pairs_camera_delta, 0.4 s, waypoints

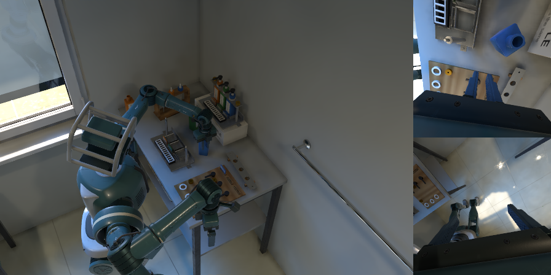R 5 305 1328, -1 69 72, 16 71 -68, 110. L -10 46 2025, -2 69 72, 87 -34 35, 18. Base. Camera 1640, 1 -69 -72

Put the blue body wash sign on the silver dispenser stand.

R: position x=+0 y=+0 z=+0 | L: position x=+98 y=+88 z=+18 rotation rx=+0.0 ry=+0.7 rz=+0.0
